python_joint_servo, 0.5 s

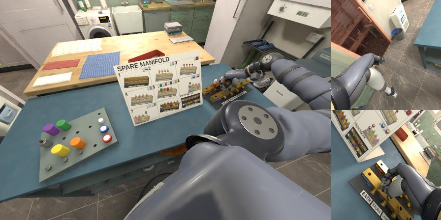R joints 97 134 -98 97 110 -61 -46, 201 -655 88, 0 -1 -100, 100 5 0, 8, tips 15 35 124, 24 59 125, 5 57 125, -10 43 56, -22 41 51. L joints 58 134 -56 123 96 -53 30, 296 559 238, 0 0 -100, -88 -48 0, 96, tips 15 12 123, 21 -106 124, 4 -106 125, -13 -107 122, -28 -104 102. Torso joints 681. Base. Head -45 52. Camera 102 -52 525, 43 -43 -79, -71 -70 0
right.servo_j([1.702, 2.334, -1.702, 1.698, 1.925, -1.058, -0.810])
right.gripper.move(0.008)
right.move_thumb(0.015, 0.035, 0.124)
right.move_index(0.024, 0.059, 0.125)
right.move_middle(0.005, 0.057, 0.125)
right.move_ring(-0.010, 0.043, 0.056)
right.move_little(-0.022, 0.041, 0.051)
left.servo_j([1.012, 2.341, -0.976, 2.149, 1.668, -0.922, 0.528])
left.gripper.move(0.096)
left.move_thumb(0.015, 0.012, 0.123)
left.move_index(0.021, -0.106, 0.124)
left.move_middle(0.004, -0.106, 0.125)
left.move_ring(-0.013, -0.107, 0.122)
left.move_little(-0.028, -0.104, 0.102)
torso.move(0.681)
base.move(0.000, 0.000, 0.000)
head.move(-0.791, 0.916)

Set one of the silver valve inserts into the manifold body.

right.servo_j([1.711, 2.334, -1.729, 1.689, 1.924, -1.048, -0.825])
right.gripper.move(0.000)
right.move_thumb(0.017, 0.061, 0.113)
right.move_index(0.021, 0.045, 0.120)
right.move_middle(0.005, 0.046, 0.120)
right.move_little(-0.021, 0.041, 0.051)
left.servo_j([1.010, 2.341, -0.968, 2.153, 1.667, -0.925, 0.534])
